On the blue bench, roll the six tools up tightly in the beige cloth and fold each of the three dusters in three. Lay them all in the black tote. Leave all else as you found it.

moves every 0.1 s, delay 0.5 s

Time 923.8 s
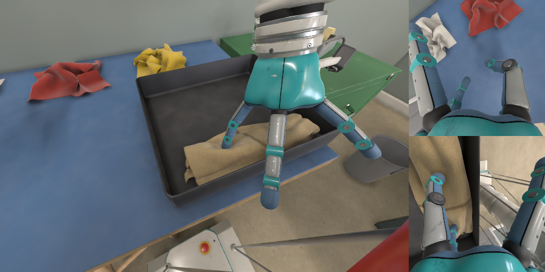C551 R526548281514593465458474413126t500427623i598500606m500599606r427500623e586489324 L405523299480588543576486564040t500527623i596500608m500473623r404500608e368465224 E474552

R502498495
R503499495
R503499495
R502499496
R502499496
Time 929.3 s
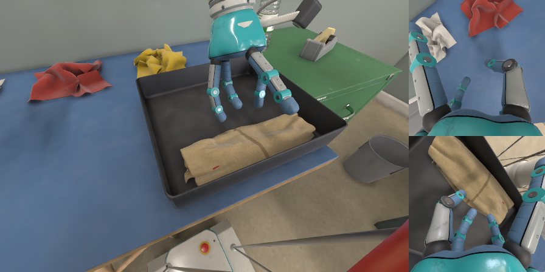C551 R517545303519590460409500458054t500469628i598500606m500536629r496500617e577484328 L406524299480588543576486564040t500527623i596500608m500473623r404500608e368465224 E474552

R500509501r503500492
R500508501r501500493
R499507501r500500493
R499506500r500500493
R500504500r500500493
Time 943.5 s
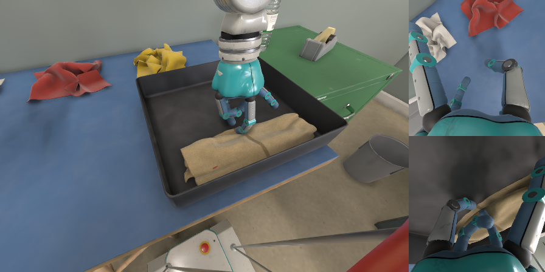C551 R517560304508598483541481411013t500489619i598500606m500515623r517500579e582490325 L406523299480588543576486564040t500527623i596500608m500473623r404500608e368465224 E474552

Rt500499501
R501499499t500499501
R501499498t500499501
R501499496
R502499495t500502497
R503499495t500502495
R502499496t500503495
R502499497t500500501
R502499497t500498503
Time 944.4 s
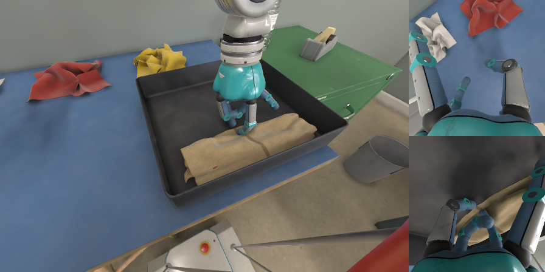C551 R518560304507598484541482411014t500488621i598500606m500515623r517500579e582490325 L406523299480588543576486564040t500527623i596500608m500473623r404500608e368465224 E474552

R502499497t500498504
R501499497t500500501
hold
hold
hold
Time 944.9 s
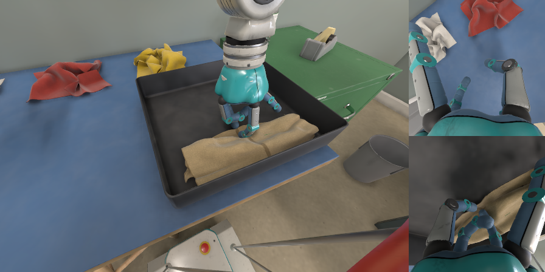C551 R518560302507598483541482411011t500490618i598500606m500514622r517500579e583490325 L406523299480588543576486564040t500527623i596500608m500473623r404500608e368465224 E474552

R501499497
R502499496t500499500
R502499497
Rt500499501
hold
Rt500499501
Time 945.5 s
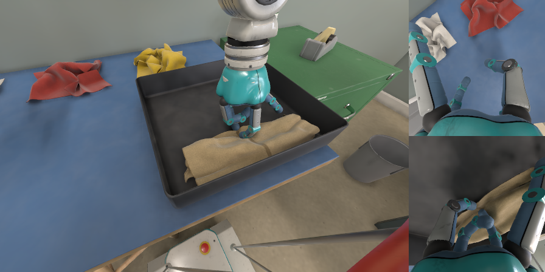C551 R519560301508598483541482411010t500490619i598500606m500513622r517500579e583490325 L406523299480588543576486564040t500527623i596500608m500473623r404500608e368465224 E474552

Rt500508500m500490498
Rt500519492m500486494
Rt500518492
hold
hold
hold
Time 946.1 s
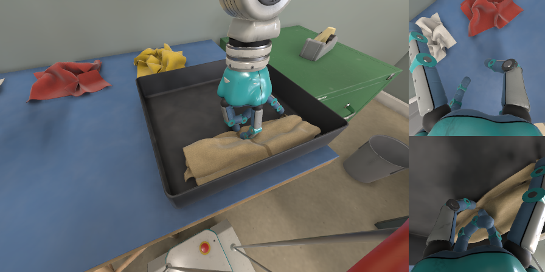C551 R519560300508598483541482411008t500489621i598500606m500511622r517500579e583490325 L406523299480588543576486564040t500527623i596500608m500473623r404500608e368465224 E474552

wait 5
R500497500
R500496500
R500495501
R499495501
R499495501
R499496502
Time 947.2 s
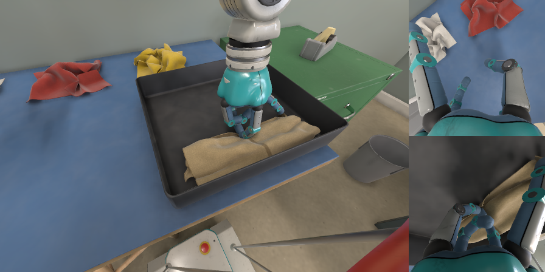C551 R519560300508598483541482411000t500500618i598500606m500508621r517500579e583490325 L406523299480588543576486564040t500527623i596500608m500473623r404500608e368465224 E474552

R499496502
R499496502
R499496501
R500497501
R500498501
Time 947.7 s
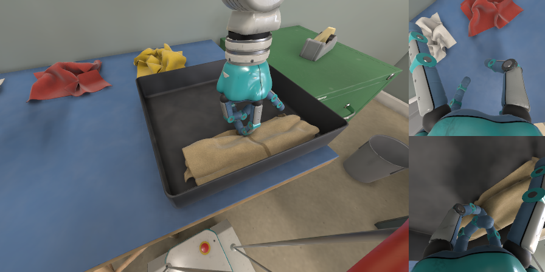C551 R519558301508598483541482411000t500500618i598500606m500508621r517500579e583489325 L406523299480588543576486564040t500527623i596500608m500473623r404500608e368465224 E474552

R500498500
hold
hold
hold
Rt500485504m500511501
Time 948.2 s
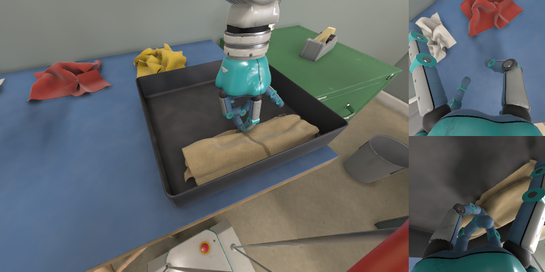C551 R518557302507598483541482411000t500500618i598500606m500508621r517500579e583488325 L406523299480588543576486564040t500527623i596500608m500473623r404500608e368465224 E474552

Rt500483503
Rt500483503m500512502
Rt500489501m500510502
Rt500495500m500506501
hold
Rt500499500
hold
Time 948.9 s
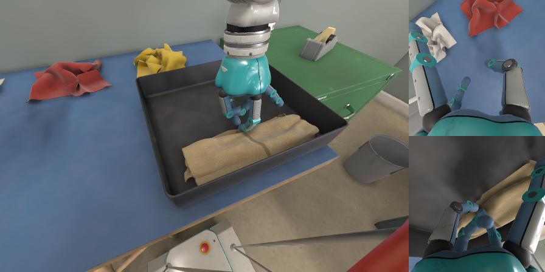C551 R518557302507598483541482411015t500487621i598500606m500516622r517500579e583488325 L406523299480588543576486564040t500527623i596500608m500473623r404500608e368465224 E474552

Rt500498501
Rt500497502
hold
hold
R500497501
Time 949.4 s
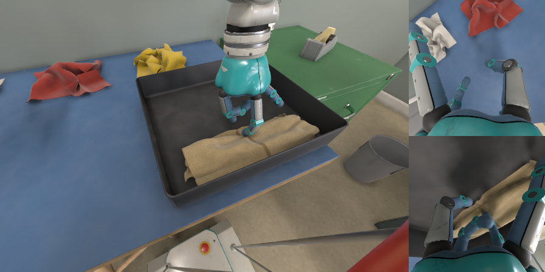C551 R518557302507598483541482411030t500480621i598500606m500523623r517500579e583488325 L406523299480588543576486564040t500527623i596500608m500473623r404500608e368465224 E474552

R499495502
R499493503
R499492503
R499492503
R498492503
R498492504
R498493503
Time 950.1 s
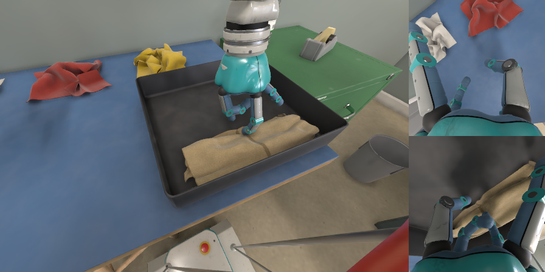C551 R518556303507598484541482411033t500477623i598500606m500523623r517500579e582487326 L406523299480588543576486564040t500527623i596500608m500473623r404500608e368465224 E474552

R499494502
R500495501
hold
hold
hold
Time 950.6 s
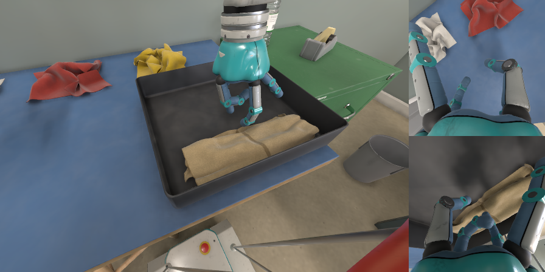C551 R517552306507598483541482411033t500477623i598500606m500523623r517500579e582485327 L406523299480588543576486564040t500527623i596500608m500473623r404500608e368465224 E474552

Rt500505500i493500506m500495500r497500511
Ri481500514r493500515
Ri481500513r492500516
Ri480500512r490500515
Ri483500508r488500514
Ri486500505r487500514
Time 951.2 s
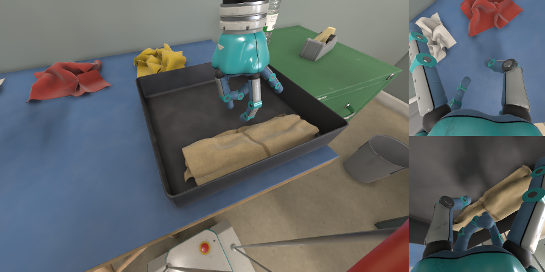C551 R517551306507598484541482411031t500478623i597500607m500522623r517500581e582484327 L406523299480588543576486564040t500527623i596500608m500473623r404500608e368465224 E474552

Ri490500503r485500513
Ri492500501r484500512
Ri493500501r483500510
Ri493500500r482500509
Ri493500500r481500507
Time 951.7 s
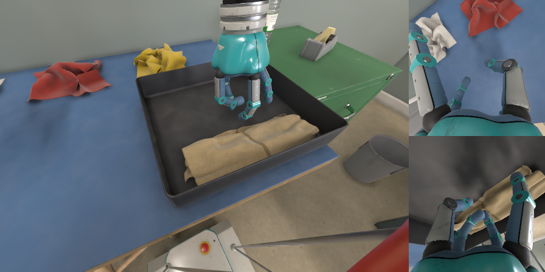C551 R517551306507598483541482411023t500482623i569500624m500518623r501500607e582484327 L406523299480588543576486564040t500527623i596500608m500473623r404500608e368465224 E474552

Ri493500499r480500506
Rr479500504
Ri478500500r479500502
Ri484500502r478500501
Ri479500499r478500499
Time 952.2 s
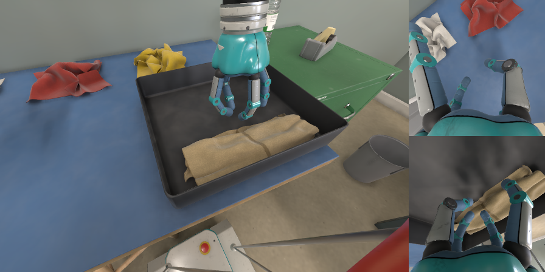C551 R517551306507598483541482411023t500482623i559500625m500518623r479500620e582484327 L406523299480588543576486564040t500527623i596500608m500473623r404500608e368465224 E474552

Ri479500496r478500497
Ri479500495r478500495
Ri480500493r479500493
Ri481500491r479500491
Ri482500490r482500491
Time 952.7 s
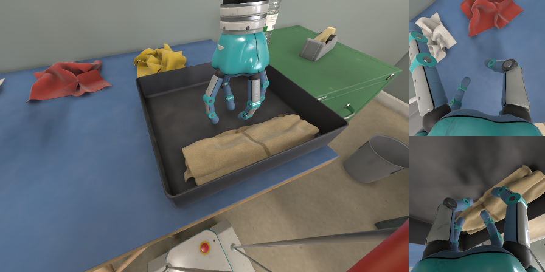C551 R517551306507598483541482411023t500482623i539500626m500518623r447500625e582484327 L406523299480588543576486564040t500527623i596500608m500473623r404500608e368465224 E474552

Ri483500489r487500493
Ri485500488r490500494
Ri486500486r492500495
Ri487500486r493500495
Ri489500485r494500496
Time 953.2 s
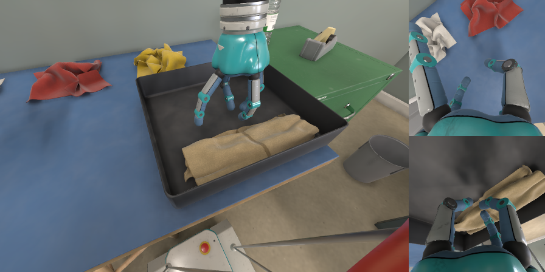C551 R517551306507598483541482411023t500482623i509500615m500518623r416500616e582484327 L406523299480588543576486564040t500527623i596500608m500473623r404500608e368465224 E474552

R503499500501501500500i490500484
R507499501501502500500i494500487
R511499502502502500500i497500489
R513498503502503501500i500500492
R514498503502503501500
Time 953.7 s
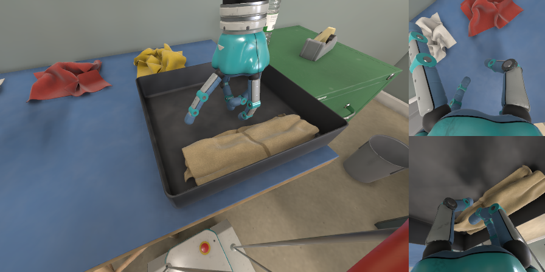C551 R517551306507598484541482411023t500482623i487500594m500518623r402500607e582484327 L406523299480588543576486564040t500527623i596500608m500473623r404500608e368465224 E474552

R515499503502503501500
R515499503503503501500
R515499503503504500500
R514499502502504500500
R514499503502503501500
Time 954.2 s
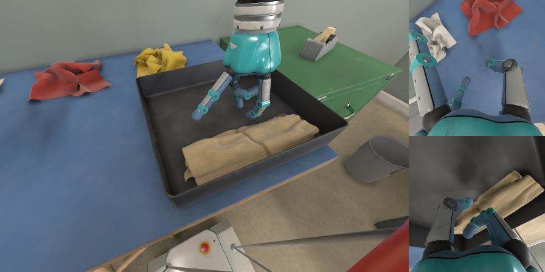C551 R522551307506599486537485408023t500482623i483500580m500518623r401500606e589483325 L406523299480588543576486564040t500527623i596500608m500473623r404500608e368465224 E474552

R515499503502503501500
R515499503502503501500
R513498502502503501500
R512499502502503500500
R509499502502502500500
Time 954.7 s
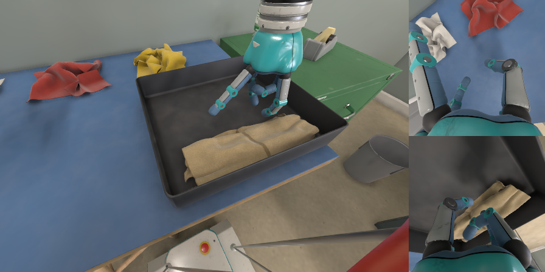C551 R530551309504599490531490406023t500482623i483500579m500518623r401500606e597480323 L406523299480588543576486564040t500527623i596500608m500473623r404500608e368465224 E474552

R506499501
R503499500501501500500
hold
R501499500500500500500
hold
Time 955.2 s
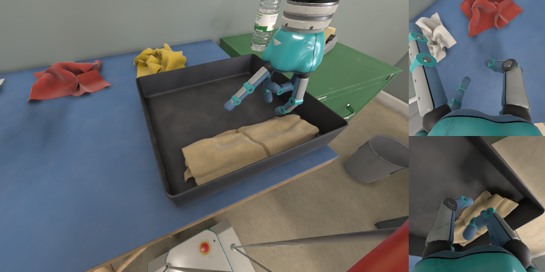C551 R537551311503600494526493404023t500482623i483500579m500518623r401500606e604478320 L406523299480588543576486564040t500527623i596500608m500473623r404500608e368465224 E474552

hold
R500500499
R500502500
R500505500
R500507500
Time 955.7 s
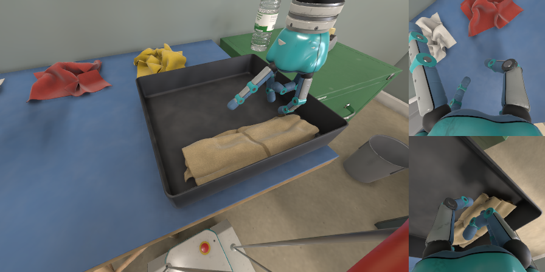C551 R538551311503600495526494404023t500482623i483500579m500518623r401500606e605477319 L406523299480588543576486564040t500527623i596500608m500473623r404500608e368465224 E474552

R500508501
R500507501
R500507501
R500507500
R501507498
R502505496
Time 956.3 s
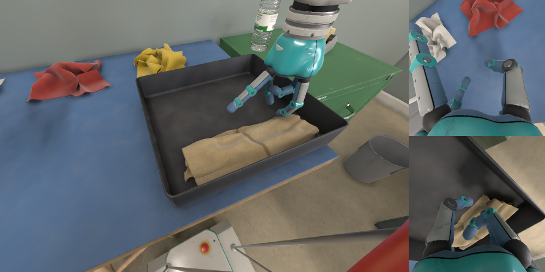C551 R538554311503600495526494404023t500482623i483500579m500518623r401500606e605480319 L406523299480588543576486564040t500527623i596500608m500473623r404500608e368465224 E474552

R502503495
R502501494
R503499494
R503499496
hold
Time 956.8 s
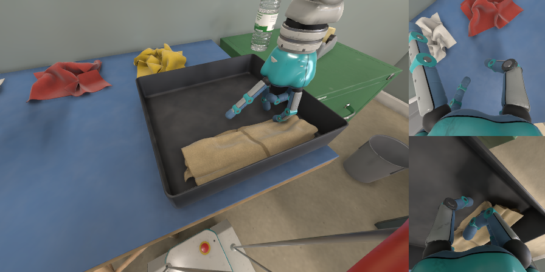C551 R538559311503600494526494404023t500482623i483500579m500518623r401500606e605482319 L406523299480588543576486564040t500527623i596500608m500473623r404500608e368465224 E474552

hold
hold
R500501499
R500503499t500501499
Rt500502498
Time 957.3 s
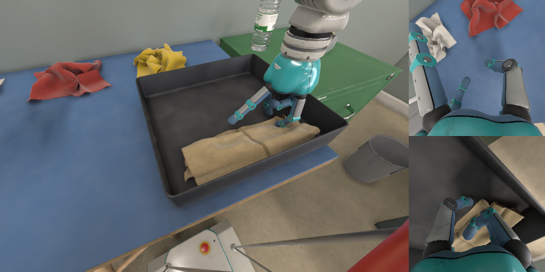C551 R539559309503600495526494404023t500482623i483500579m500518623r401500606e605482318 L406523299480588543576486564040t500527623i596500608m500473623r404500608e368465224 E474552

Rt500506494
hold
Rt500503497
Rt500499502
Rt500499502
hold
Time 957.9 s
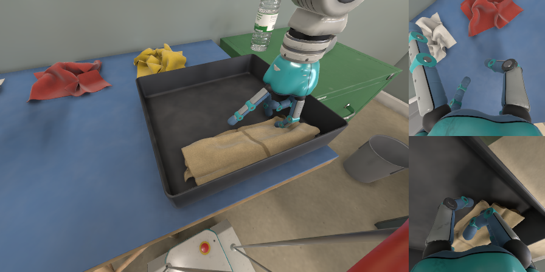C551 R539560309503600495526494404021t500483622i483500579m500517623r401500606e605483318 L406523299480588543576485564040t500527623i596500608m500473623r404500608e368465224 E474552

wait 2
R501499500t500499501
R502498500
R502498500
Rt500499501
Rt500498501
hold
Rt500507501m500491500
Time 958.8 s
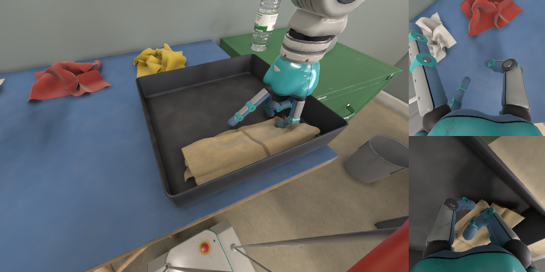C551 R539560309503600494526494404017t500487620i483500579m500517623r401500606e605483318 L406523299480588543576486564040t500527623i596500608m500473623r404500608e368465224 E474552

Rt500514498m500489498
Rt500513498m500488497
Rm500490497
hold
hold
hold
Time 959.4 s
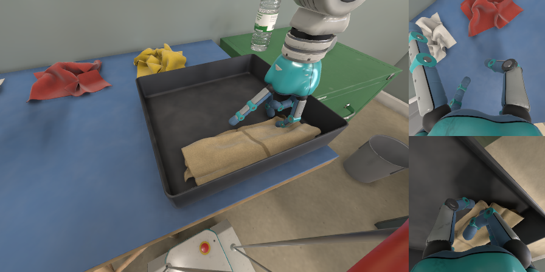C551 R540560309503600494526494404008t500491621i483500579m500512623r401500606e606482318 L406523299480588543576485564040t500527623i596500608m500473623r404500608e368465224 E474552

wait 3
R500496503
R499494506
R499495504
R500497501
hold
hold
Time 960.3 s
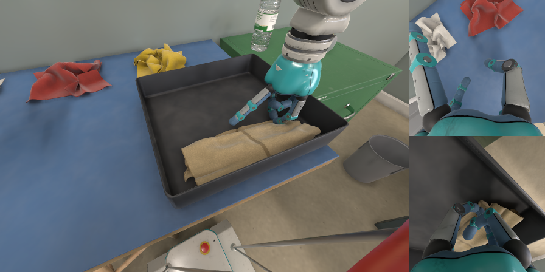C551 R539559310503600495526494404000t500496621i483500579m500507622r401500606e606482318 L406523299480588543576486564040t500527623i596500608m500473623r404500608e368465224 E474552

Rt500495501m500510501
Rt500484502m500509500
Rt500484502m500509500
Rt500488500m500511501
Rt500496498m500509501
hold
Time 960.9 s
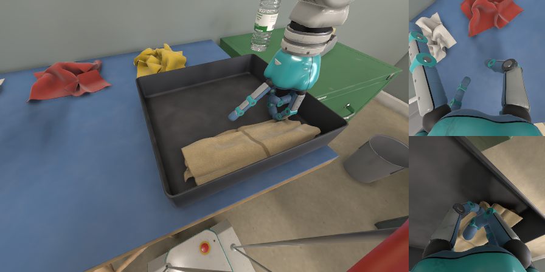C551 R539558311503600495526494404000t500496621i483500579m500507622r401500606e606481318 L406523299480588543576486564040t500527623i596500608m500473623r404500608e368465224 E474552

hold
hold
Rt500498501
Rt500496503
hold
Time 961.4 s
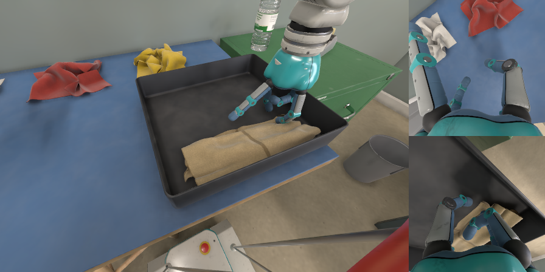C551 R539558311503600495526494404027t500480621i483500579m500521623r401500606e606481318 L406523299480588543576486564040t500527623i596500608m500473623r404500608e368465224 E474552

hold
R500499500502497501500
R501500499504495502500
R502501497504494502500
R503500496504494502500
R503500495
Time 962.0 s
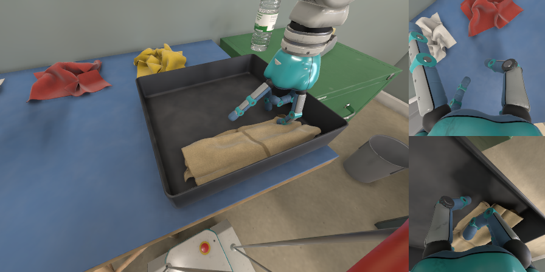C551 R539558311502600495526495404033t500477623i483500579m500523623r401500606e606481318 L406523299480588543576486564040t500527623i596500608m500473623r404500608e368465224 E474552

R503499494501499501500
R503499494
R503499495
R502499496
R501499497
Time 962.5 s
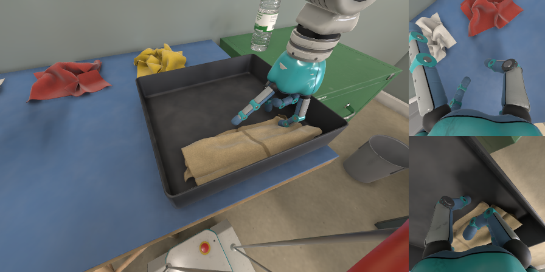C551 R540559310500600501535501406033t500477624i483500579m500523623r401500606e607481317 L406523299480588543576486564040t500527623i596500608m500473623r404500608e368465224 E474552

R501499498
hold
hold
hold
R500501499
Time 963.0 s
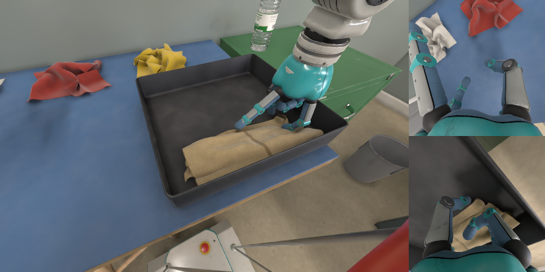C551 R541559308499600501535502406033t500477624i483500579m500523623r401500606e609481317 L406523299480588543576486564040t500527623i596500608m500473623r404500608e368465224 E474552

R501502499
R501501499
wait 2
Rt500519498m500491501
Rt500519497m500490500
Rt500519496m500489500
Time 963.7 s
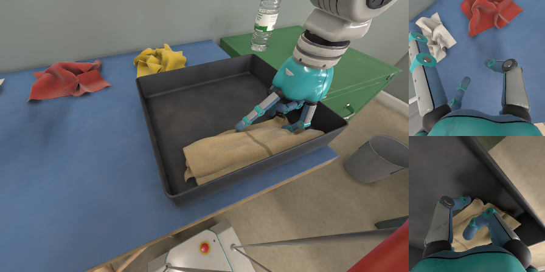C551 R541560307499600501535501406032t500477624i483500579m500522622r401500606e609482316 L406523299480588543576485564040t500527623i596500608m500473623r404500608e368465224 E474552

Rm500487497
Rm500486495
hold
Rm500490496
Rt500504497
hold
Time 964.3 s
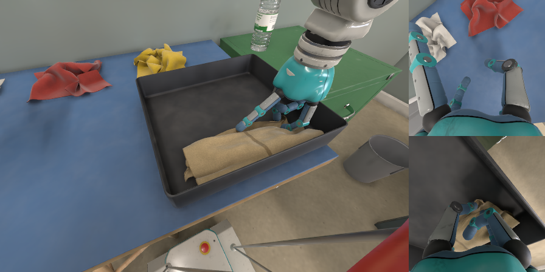C551 R541560307499600501535501406002t500498620i483500579m500513623r401500606e609482317 L406523300480588543576486564040t500527623i596500608m500473623r404500608e368465224 E474552

hold
R500499500
R500498500
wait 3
Rm500487491
hold
hold
Rm500487491
hold
